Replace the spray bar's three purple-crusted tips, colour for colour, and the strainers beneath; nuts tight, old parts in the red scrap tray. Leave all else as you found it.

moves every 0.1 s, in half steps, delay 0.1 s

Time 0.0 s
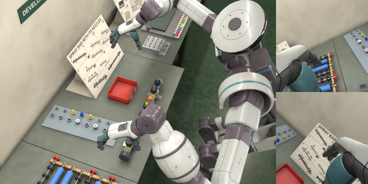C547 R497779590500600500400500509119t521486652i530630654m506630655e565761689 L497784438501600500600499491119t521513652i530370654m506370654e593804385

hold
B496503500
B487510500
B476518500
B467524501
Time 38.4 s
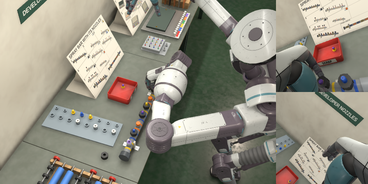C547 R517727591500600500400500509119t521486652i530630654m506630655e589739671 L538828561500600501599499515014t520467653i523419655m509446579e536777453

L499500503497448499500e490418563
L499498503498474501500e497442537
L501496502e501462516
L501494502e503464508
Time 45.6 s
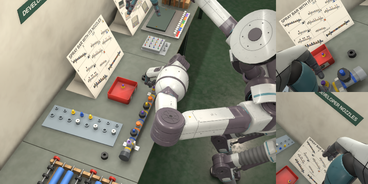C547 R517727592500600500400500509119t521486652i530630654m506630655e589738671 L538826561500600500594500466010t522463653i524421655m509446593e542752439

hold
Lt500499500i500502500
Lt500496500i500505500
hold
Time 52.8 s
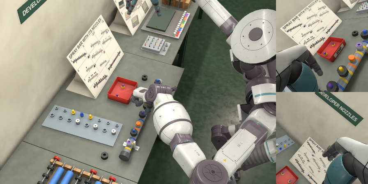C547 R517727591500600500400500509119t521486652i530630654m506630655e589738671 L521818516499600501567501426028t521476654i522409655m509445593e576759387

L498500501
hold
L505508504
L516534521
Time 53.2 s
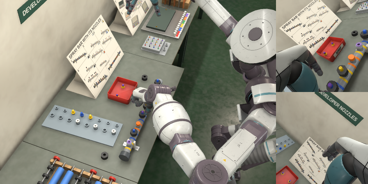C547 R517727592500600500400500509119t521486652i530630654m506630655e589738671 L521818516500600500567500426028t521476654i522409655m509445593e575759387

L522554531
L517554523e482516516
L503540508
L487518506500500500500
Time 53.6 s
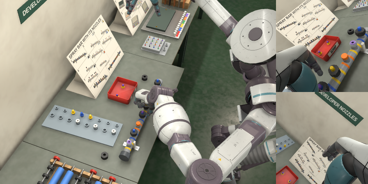C547 R516727592500600500400500509119t521486652i530630654m506630655e589738671 L524828521500600500567500426028t521476654i522409655m509445593e572762390

L480504513
L482500528
L482500535t500496499
L474498533t499491499
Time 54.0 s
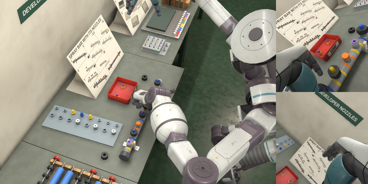C547 R517727591500600500400500509119t521486652i530630654m506630655e589738671 L522829525500600499567499426036t522484654i522409655m509445593e567762395

L463498521t498487499e478494526
L456498502t494486498e490494514
L460500482t491491498e504500495
L471500466t489497499e518502479
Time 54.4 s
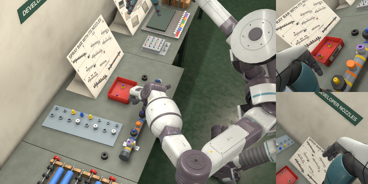C547 R517727592500600500400500509119t521486652i530630654m506630655e589738671 L515829529500600499568499426022t527470652i522409655m509445593e564762398

L490500459t492502500
L509500461t494507501
L526502470t497509501
L535500485t500510502
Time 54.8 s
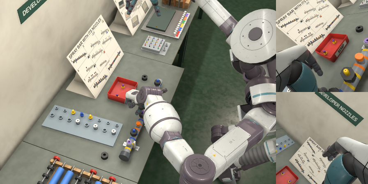C547 R517727591500600500400500509119t521486652i530630654m506630655e589738671 L513829521500600500567500426018t516466651i522409655m509445593e569762392

L542500502t504511502
L536500520t508508502
L524500534t511503501e481490519
L506498543t512497501
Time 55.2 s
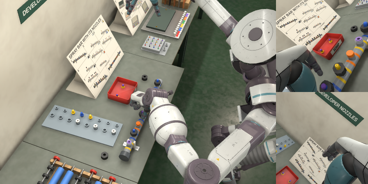C547 R517727591500600500400500509119t521486652i530630654m506630655e589738671 L520829521500600500567500426036t514484653i522409655m509445593e569762392

L488498541t510491500
L470498528t506486500
L461498510t500485499
L460498490t495487499
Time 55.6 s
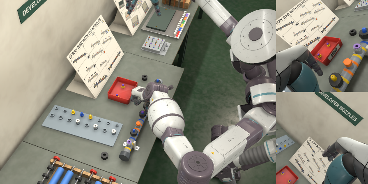C547 R517727592500600500400500509119t521486652i530630654m506630655e589738671 L518828529500600499567499426031t530479654i522409655m509445593e564761398

L467500474t492493499
L483500461t490498500
L499500458t491504500e528500470
L520502464t493509501e532498465
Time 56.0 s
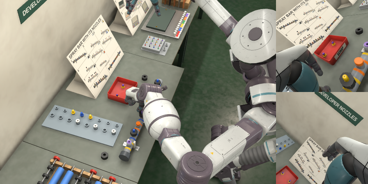C547 R517727592500600500400500509119t521486652i530630654m506630655e589738671 L512828524500600500568500426015t523463652i522409655m509445593e567762394

L534502476t496513502
L542502495t500515502
L542502514t505514502
L531500530t509507501
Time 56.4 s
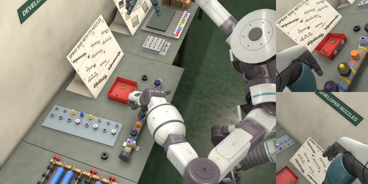C547 R517727591500600500400500509119t521486652i530630654m506630655e589738671 L518828520500600500567500426029t511477652i522409655m509445593e571762391

L513498539t511501501
L495498541t510494501
L479498534t507489500e471492533
L464500518t503485499e481492522
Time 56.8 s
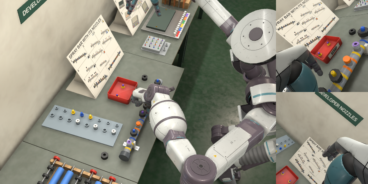C547 R517727592500600500400500509119t521486652i530630654m506630655e589738671 L520828527500600499567499426040t525488654i522409655m509445593e565761397

L458498501t498485499e493498507
L464498480t493489499e506500494
L475498464e519500478
L492500458t489500500
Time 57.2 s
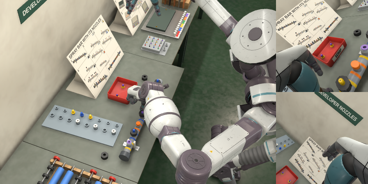C547 R517727592500600500400500509119t521486652i530630654m506630655e589738671 L513827527500600499568499426019t529467652i522409655m509445593e565761397

L510502460t490506501
L528504470t493511501
L540502484t498515502
L542500507t502515502
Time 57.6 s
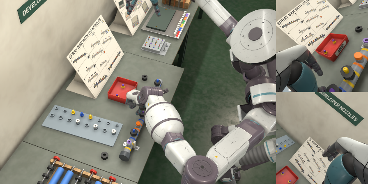C547 R516727591500600500400500509119t521486652i530630654m506630655e589738671 L515827519500600500567500426018t514466651i522409655m509445593e571762391

L539500513t507512502
L528502496t511505501
L518504477t510499501e524500478
L508504479t504496500e518498484
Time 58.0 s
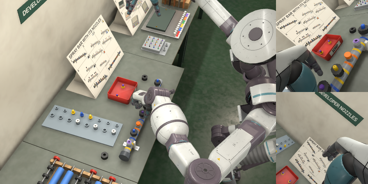C547 R517727592500600500400500509119t521486652i530630654m506630655e589738671 L522827519500600499567500426034t520481653i522409655m509445593e573762389

Lt501495500
Lt499495500
hold
hold
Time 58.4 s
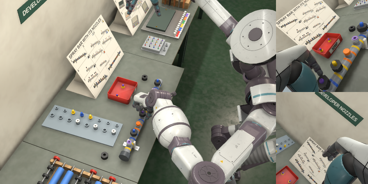C547 R517727591500600500400500509119t521486652i530630654m506630655e589738671 L522828517500600500567500426028t522476654i522409655m509445593e574762388

L500500500500516500500i500501500
L501500497500532500500t500498500
L499500498500540500500
L498500501500542500500
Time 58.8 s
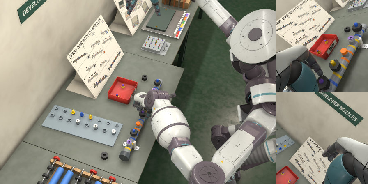C547 R517727592500600500400500509119t521486652i530630654m506630655e589738671 L523828517500600499555500417026t522475654i522410655m509446593e575763387

L498500501500550500500e493502507
L500500500501560497500t500499500i500501500
L500500500501548497500
L499502503501524497500
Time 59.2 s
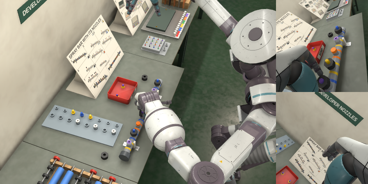C547 R517727592500600500400500509119t521486652i530630654m506630655e589738671 L523828517500600500520500402025t522473654i522410655m509446593e572765389

hold
L501500502500500500500
Li500503500
Lt500496500i501506500
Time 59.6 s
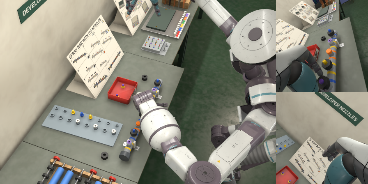C547 R517727592500600500400500509119t521486652i530630654m506630655e589738671 L523828518500600500514500401024t522473654i522411655m509446593e572765390

Lt500494500i501508500
Li501507500
Lt499499499i500504499
Lt500493498i501509497m500500499
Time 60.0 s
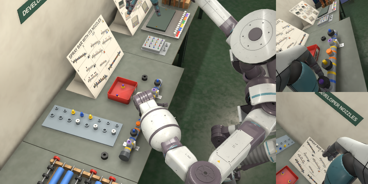C547 R517727592500600500400500509119t521486652i530630654m506630655e589738671 L523828518500600500514500401019t522470653i523417655m509445592e572765390

Lt501488497i502513496m500501496
Lt501485497i502516496
Lm500500496
L500500500500484500500m500500496
L500500500500456500500m500500496
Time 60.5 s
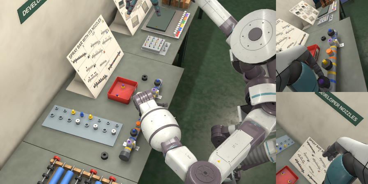C547 R517727592500600500400500509119t521486652i530630654m506630655e589738671 L522828518500600500519500402015t521468653i523419655m509446587e572765389

L502498499500440500500t501486497m500500496
L502498499500434500500t502488497i502512497m500500496e511498488
L502500499500432500500t503487497i502513497m500500496
L502500499501430502500m500500496
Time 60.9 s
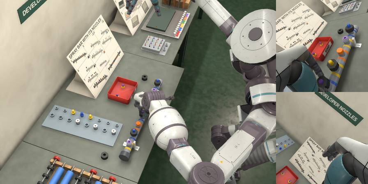C547 R517727592500600500400500509119t521486652i530630654m506630655e589738671 L522828518501600500561499421014t520467653i523419655m509446582e574764388

L502498499499428503500t504487497m500499497
L501500502498426501500i502514496
L501500502498426501500
L501500502498426501500e449494551
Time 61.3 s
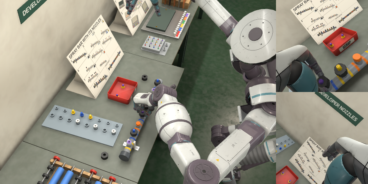C547 R517727591500600500400500509119t521486652i530630654m506630655e589738671 L522828517501600500593499463015t521467653i523419655m509445579e568765393

L501500502498426501500
L501500502498428501500e444484569
L502500503497428499500e442472577
L502500503497426499500e442472584
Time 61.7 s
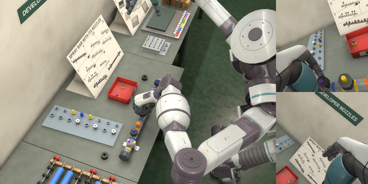C547 R517727591500600500400500509119t521486652i530630654m506630655e589738671 L522828517500600502599499516015t521467653i523419655m509445579e558761406

L502502503497426499500e446478586
L500500504497426499500e453454587
L502500503496436498500e463432580
L500496504496462498500e482438554
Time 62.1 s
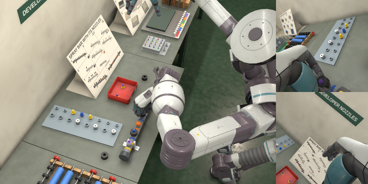C547 R517727591500600500400500509119t521486652i530630654m506630655e589738671 L523828517500600501578499563014t521467653i523419655m509445579e549753421

Le494462525
L501494502e501468513
L501494502e502474511
Le502482506
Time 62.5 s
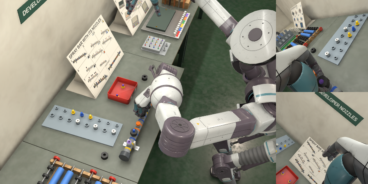C547 R517727591500600500400500509119t521486652i530630654m506630655e589738671 L523827517500600500574500567015t522467653i523419655m509445579e549746425

hold
hold
hold
L500498500
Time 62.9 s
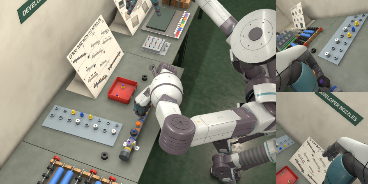C547 R517727592500600500400500509119t521486652i530630654m506630655e589738671 L523827518501600500574500567015t522467653i523419655m509445579e549745425

hold
hold
L500498500
hold
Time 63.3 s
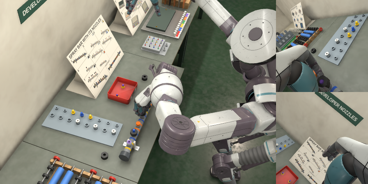C547 R517727592500600500400500509119t521486652i530630654m506630655e589738671 L523826518501600500574500567015t522467653i523419655m509445579e549745425

hold
hold
L500494500
L500486500
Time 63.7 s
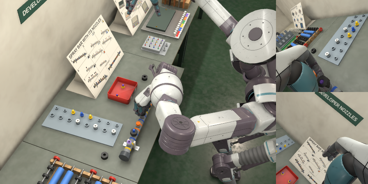C547 R517727592500600500400500509119t521486652i530630654m506630655e589738671 L523826518501600500574500567015t522467653i523419655m509445579e549744425

L500478500
L500472500500502500500
L497466502500508500500
L487462506500516500500
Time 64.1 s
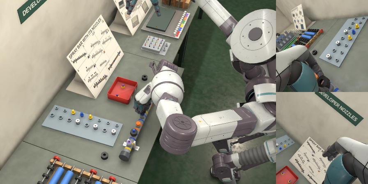C547 R517727592500600500400500509119t521486652i530630654m506630655e589738671 L522820518501600500576500565015t522467653i523419655m509445579e550742424

L460468518500530500500e511482491
L434484530500546500500e507494493
L424512536500554500500e501516487
L424538534501558502500e499532484
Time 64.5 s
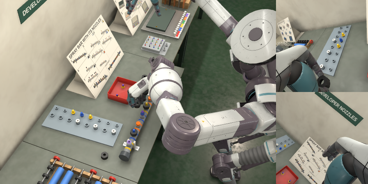C547 R517727592500600500400500509119t521486652i530630654m506630655e589738671 L511817524501600499591499540015t522467653i523419655m509445579e552741422

L444568524502560503500e503544475
Re497504499 L466588514502560503500e507556462
L481596507504558502500e509562461
Re503496501 L484590505504552502500e513556464
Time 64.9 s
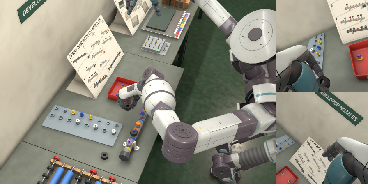C547 R517727591500600500400500509119t521486652i530630654m506630655e589739671 L502833528501600498600499498015t522467653i523419655m509445579e552751417

L490578504503534501500e506548475
L493556504503514501500e499534491
L497538502e498524497
L498526501t502490498i501510498m500499500e497518499
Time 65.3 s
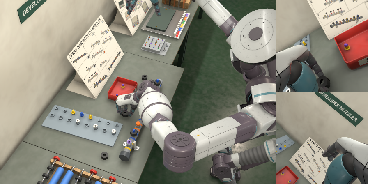C547 R517727592500600500400500509119t521486652i530630654m506630655e589738671 L500846528501600499599499483015t522467653i523419655m509445579e552758415

Lt501497499i501504499m500499500e498508501
Lt500501500i500499500m500501500
Lm500501500
Li500499500
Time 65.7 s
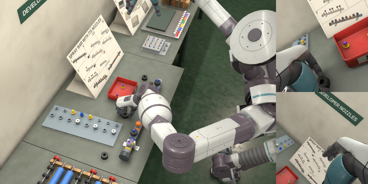C547 R517727591500600500400500509119t521486652i530630654m506630655e589739671 L500847529500600500599500483017t522469653i523417655m509445579e552759415

Lt500501500
Lt500503500i500497500
Lt500507500i499492500m500500504
Lm500500507
Lm500502509
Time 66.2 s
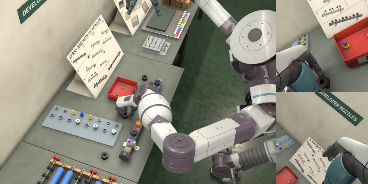C547 R517727592500600500400500509119t521486652i530630654m506630655e589739671 L500847529500600500599500483024t522473653i523411655m509445581e552759415

Lm499500508
Lm499500506
Lm500499504
hold
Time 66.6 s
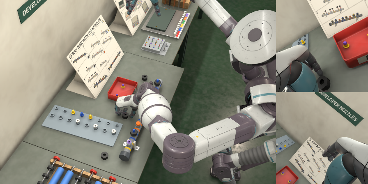C547 R517727592500600500400500509119t521486652i530630654m506630655e589739671 L500847529500600500599500483028t522476653i522408655m508446591e552759415

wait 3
L500502500
hold
hold
L500478500
L500452500500502500500t500499501i500502500e509472492
